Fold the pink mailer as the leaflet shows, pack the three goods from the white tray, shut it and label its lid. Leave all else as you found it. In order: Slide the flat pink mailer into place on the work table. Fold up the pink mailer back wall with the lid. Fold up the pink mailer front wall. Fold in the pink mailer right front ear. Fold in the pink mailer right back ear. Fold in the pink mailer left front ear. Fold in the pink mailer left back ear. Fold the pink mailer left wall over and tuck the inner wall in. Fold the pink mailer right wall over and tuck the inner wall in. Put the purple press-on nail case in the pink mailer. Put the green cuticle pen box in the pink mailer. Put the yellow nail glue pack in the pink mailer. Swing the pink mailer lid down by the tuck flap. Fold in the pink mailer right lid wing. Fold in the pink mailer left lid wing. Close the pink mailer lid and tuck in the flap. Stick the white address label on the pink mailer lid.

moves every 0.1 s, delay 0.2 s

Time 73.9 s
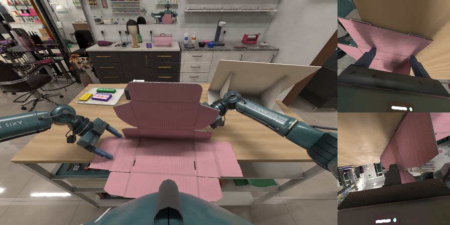C541 R523601335414540467535500406000e608572288 L447617321562579495506501600092e374547266 E500541

R521506512499510503500 L502485496503503503500
R526504506499506501500 L505481496505508504500
R533503501 L507486495507513506500
R540502495500502500500 L509493497508515507500
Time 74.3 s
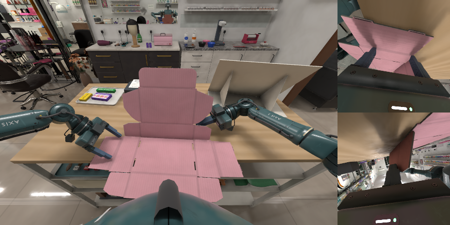C542 R533603341406531483518500402000e614574281 L447614320560580495509499600092e374546264 E500541

R541502486500504501500 L509496498508515507503
R528499470501507502500 L509497496508516507500
R512497456500510503500 L508498496508516507500
R503496449500511503500 L508499497507516507500
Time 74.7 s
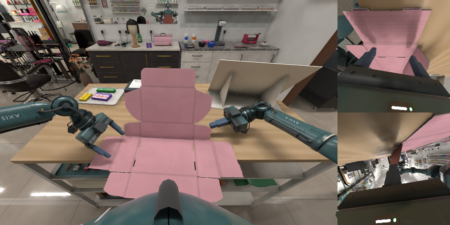C542 R550604338405530488512499401000e620572274 L451610318550586493530490595095e375544267 E500541

R501496449500511503500 L508499498507515507500
R500497449500511504500 L508499498508515507500
R499499448500510505500 L508499498508516507500e509492513
R498503448501508508500 L508499497507516507500
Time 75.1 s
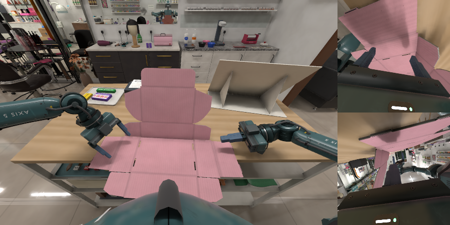C542 R553602318404527504496500400000e633562250 L454609317539592492553484583095e378543272 E500541

R497507449502507511500 L508499498507515507500
R497509450503506512500 L508499498508515507500
R497511451503505512500 L508499498508515507503
R497518455503505511500 L509499498508516508500
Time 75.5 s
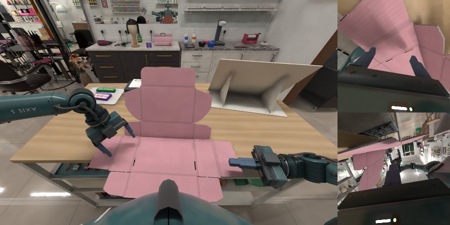C542 R553603295403515518481499402000e637546237 L458607316528596495573482565095e382539278 E500541

R497527463503504510500 L509498499508516507500
R494538479502502506500 L509498499507515507500
R488544493 L509498499507515507500
R475533501e491540509 L509499499507516507500
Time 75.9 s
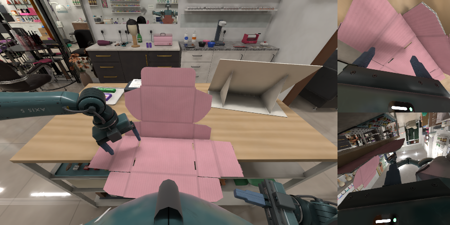C542 R551611276404498527473499404000e637549236 L461607315517599502589484544098e386537283 E500541

R463517505e491531508 L510499499508516507500
R457506506e490529503 L512499499508515507500
R458501505e490527500 L515499500507515507500
R464499505e490524500 L524500501507515507500
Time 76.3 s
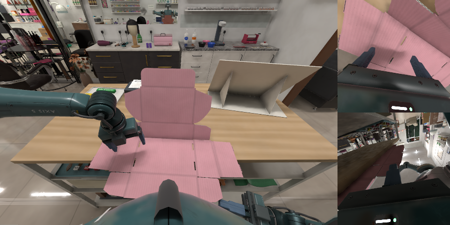C542 R541625275404496527473500404000e634567239 L465607315508599511598490519098e391535289 E500541

R471499504e491520499 L533502502506513506500
R484500502 L542504503504507503500
R496500500 L547507504
L542513504
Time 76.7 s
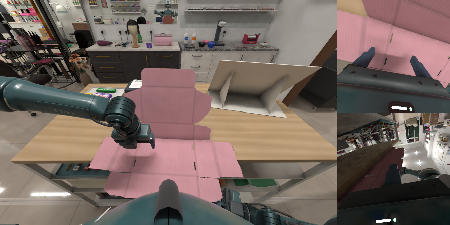C542 R525625277404497527473500404000e629578238 L476607315501598521600500497098e404532298 E500541

L531518503
L516521502
L505520501
L501517500
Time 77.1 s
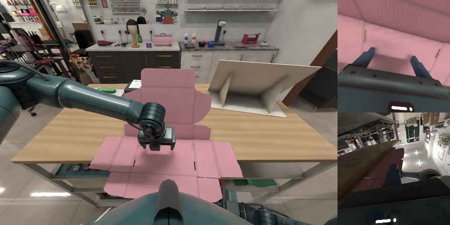C542 R523625277404497527473500404000e629579238 L493613317500598522600501495098e422536307 E500541

L500514500
L499511500500500500503
hold
hold
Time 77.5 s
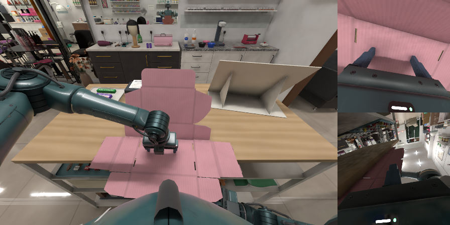C541 R524626277404497527473500404000e629579239 L495618318501597523600500495097e424540308 E500541

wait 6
R500500502
hold
hold
hold
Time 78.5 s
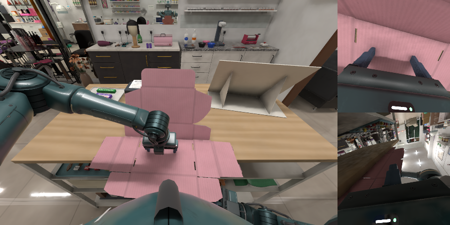C541 R524625277404497527473500404000e629579239 L495618318501597523600500495097e423540308 E500541

L499509500
L499508500
R502501504500499500500 L499507504499499501500
R503500508500498500500 L499507508499497501500
R504500512500497500500e499502502 L499507513500495500500
R505500514500497500500 L498507516500494501500
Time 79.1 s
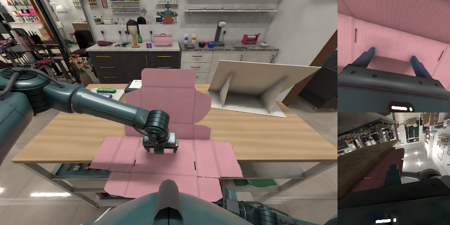C541 R524626278404497526474500403000e629579239 L495618318501598522600500496099e424540308 E500541

R504501512499497500500 L498507516500495501500
R503501510 L497507513501496501500
R502500506500499500500 L497509509501497501500
L497511505
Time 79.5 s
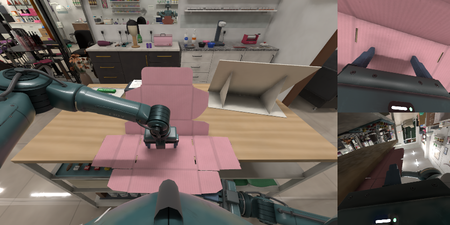C541 R526625283402497522478500402000e629579241 L495618323500598521600500502100e424540309 E500541

hold
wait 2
R499494501499500499500 L498511502
R499485501499501497500 L499511500
R500479502499502495500
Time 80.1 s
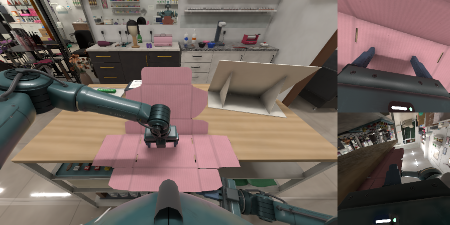C541 R526625284402497521479500402000e629579242 L495618324500598521600500503100e424540309 E500541

R500477502498503493500
R500476506497503490500
R499475509497502488500
R499476514497501489500
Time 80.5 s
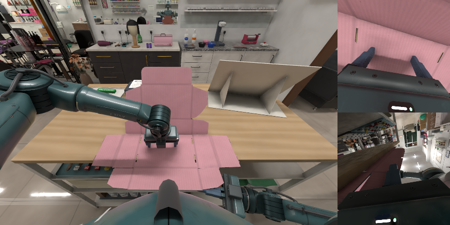C541 R526617285403505524476500403000e632571241 L495618323500598522600500503100e425540309 E500541

R499479518498500490500
R500483522498499491500 L499511499
R500487526498499492500
R500492528498498492500
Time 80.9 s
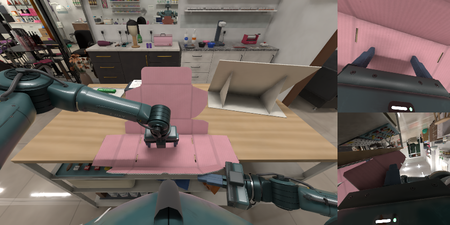C541 R526608290406524525474499403000e635560243 L495618324499597522600500504100e425540309 E500541

R500497529498497492500
R501503530498497493500
R501508530499498493500
R501512526499498494500
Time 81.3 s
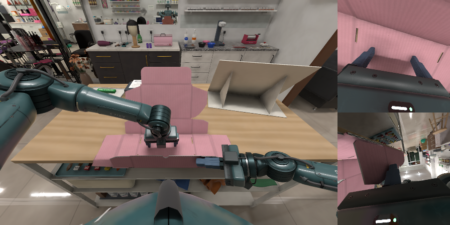C541 R526604300409536521478499402000e635556251 L495618324499597523600500504100e425540309 E500541

R501513520499499496500
R502509514500500498500 L498511498
hold
hold
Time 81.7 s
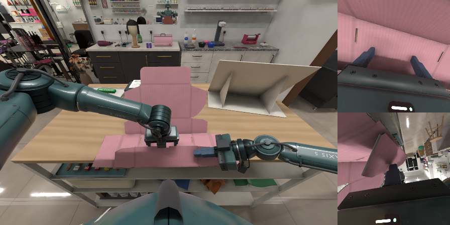C541 R526607309411543515482499402000e632556260 L495618324499597523600500505100e425540309 E500541

hold
hold
hold
hold
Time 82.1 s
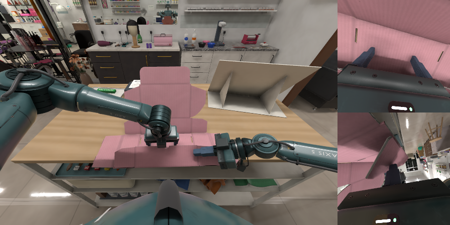C541 R526608310411544515483499402000e632557261 L495618324499597523600500505100e425540309 E500541

hold
hold
R501500499501502501500
R501495492501503503500
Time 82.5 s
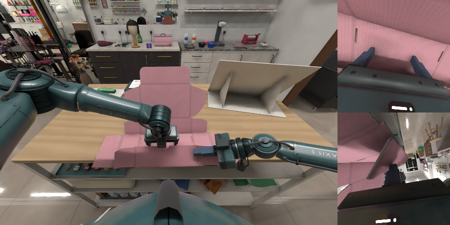C541 R526608310411544515483499402000e632557261 L495618324499597523600500505100e425540309 E500541

R501493483501504504500
R501494477501504506500
R500499475502504507500
R500504474502503507500
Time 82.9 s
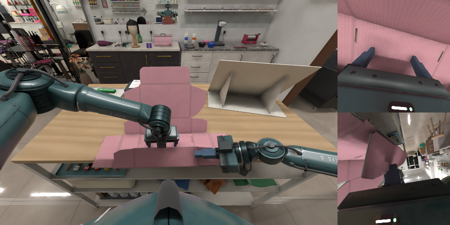C541 R526605305410540519479500402000e633556256 L495618324499597523600500505100e425540309 E500541

R500507478501502507500
R501507483501501506540
R505505485501498504540
R510503486501494502540
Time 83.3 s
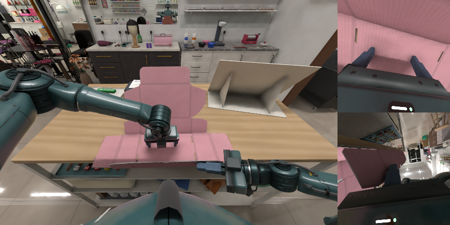C541 R526605294408529524474499403000e635558246 L495618324499597523600500505100e425540309 E500541

R514503484500492502540
R517503481500491502540
R519503479500490502540
R518503479500489502532
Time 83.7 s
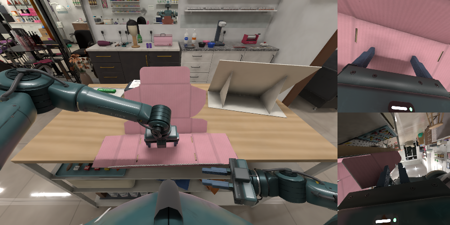C541 R530606287405524518481499402029e636555241 L495618324499597523600500505100e425540309 E500541

R515503482500491502500
R512502486500493501500
R506501493
R502501499
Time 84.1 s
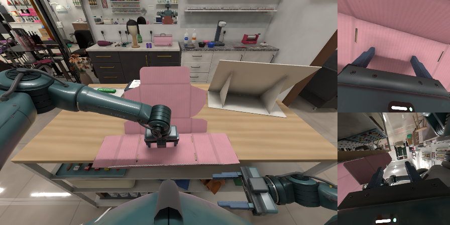C541 R537607278402521505495500400065e637550238 L495618324499597523600500505100e425540309 E500541

hold
hold
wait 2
R499500509500499500503
R498500518500499500509
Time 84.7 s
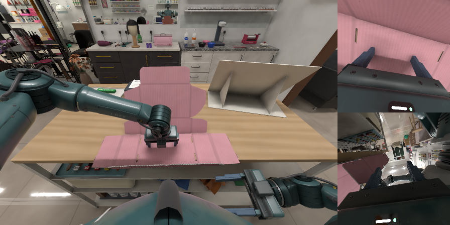C541 R539608276402521501498500400070e637549238 L495618324499597523600500505100e425540309 E500541

R498500524500499500500
R498499528500498500505
R497499530
R496499529499499500500e495516517
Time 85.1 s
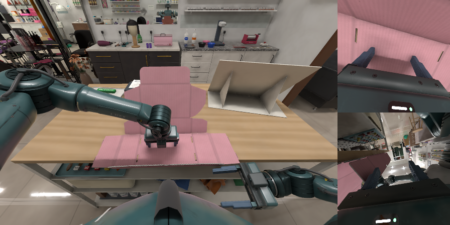C541 R539608283402521500500500400079e637553240 L495618324499597523600500505100e425540309 E500541

R490500527e494516519
R483499524e493517519
R476499519e491518520
R469500513e490519521
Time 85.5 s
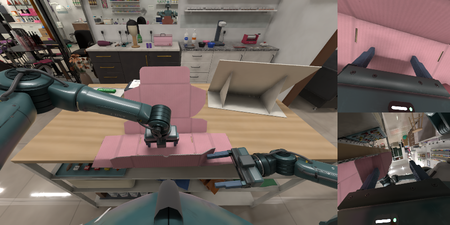C541 R537607295402521497502499400082e635560247 L495618324499597523600500506099e425540309 E500541

R470501506500499500496
R479500501500499500460
R485500501500499501460
R490501501500500500460
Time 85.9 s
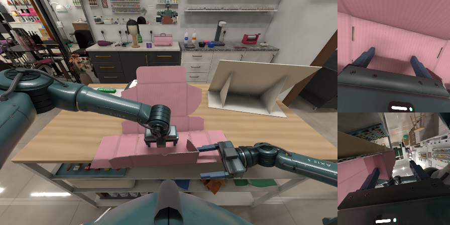C542 R526607300402521498502499400084e631567255 L495618324499597524600500506099e425540309 E500541

R495501501500500500460
R499500501500500500460
R501501502500500500460
R501501502500500500461
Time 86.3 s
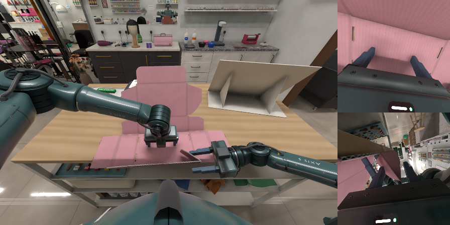C542 R521607300402521498502499400048e630569257 L495618324499597523600500506099e425540309 E500541

hold
R501500502
hold
R501502499
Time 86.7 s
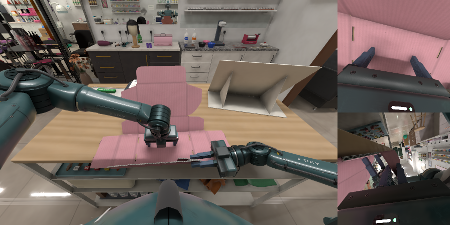C541 R521607301402521498502500400015e630569257 L495618324499597523600500506099e425540309 E500541

R502502498
R502502498
hold
hold
R503502498
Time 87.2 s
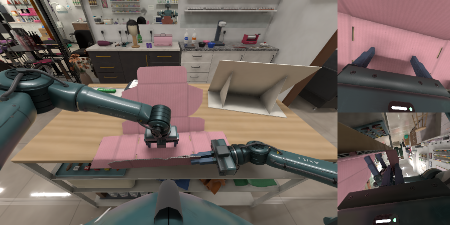C541 R521607302402521499501501400008e629570258 L495618324499597523600500505099e425540309 E500541

R503502498498499500540
R504502496498499500540
R504501496498499500540
R504500496499499500533
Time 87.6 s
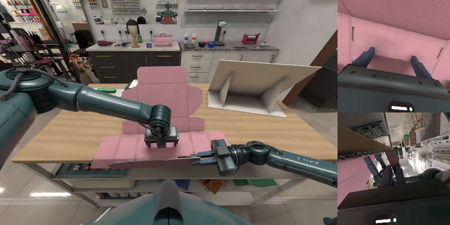C541 R522607302402521498502501400017e629570258 L495618324499597523600500505099e425540309 E500541

R507500495
R512501497
R517501499
R520501501
